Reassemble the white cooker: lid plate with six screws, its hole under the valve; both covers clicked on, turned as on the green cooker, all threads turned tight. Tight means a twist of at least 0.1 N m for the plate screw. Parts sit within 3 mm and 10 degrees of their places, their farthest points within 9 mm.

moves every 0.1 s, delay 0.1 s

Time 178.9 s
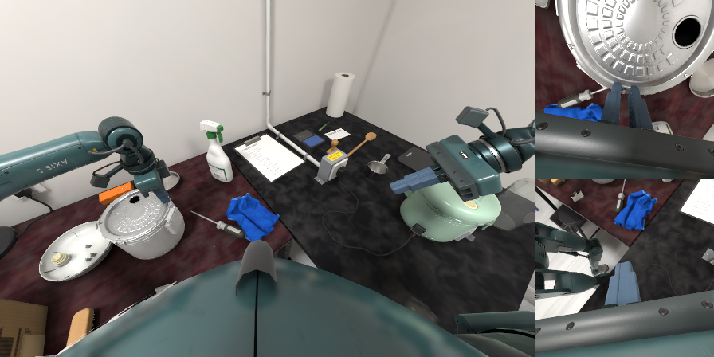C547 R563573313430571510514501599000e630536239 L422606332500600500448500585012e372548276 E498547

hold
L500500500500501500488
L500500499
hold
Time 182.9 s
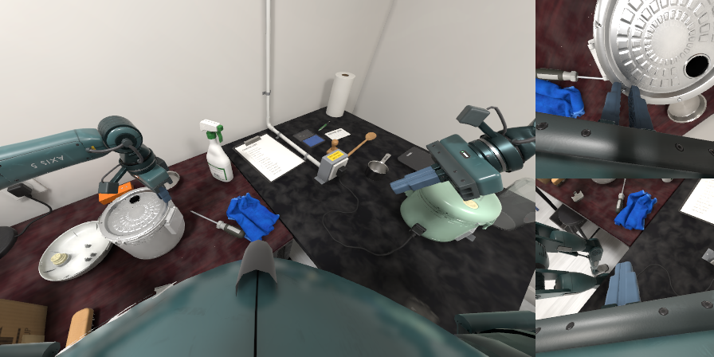C547 R563572313430571510514501599000e630536239 L422605332500600500416500554012e372543277 E498547

L500500500501446500500
L500500500500444500500
L500500500500444500500e499499499
L500500500501444500500
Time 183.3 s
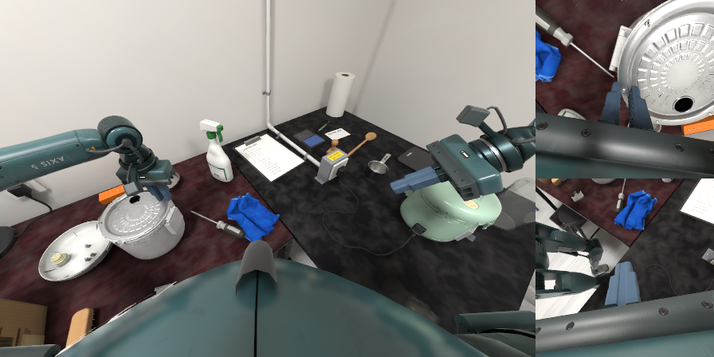C547 R563572313430571510514501599000e630536239 L422605332500600500401500483012e372544277 E498547

L500500500501444499500
L500501500500444499500
L500500500500444500500
L500500500500444500500e500497501
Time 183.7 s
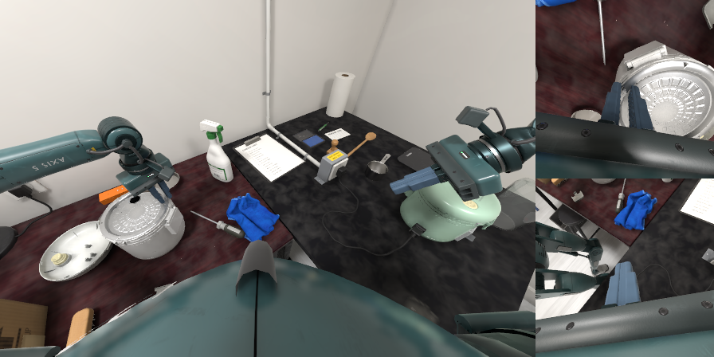C547 R563573313430571510514501599000e630536239 L422606332500600500446500416012e372545277 E498547

L500500500501445500500
L500499500501444500500
L500500499500444500500
L500500500500445500500
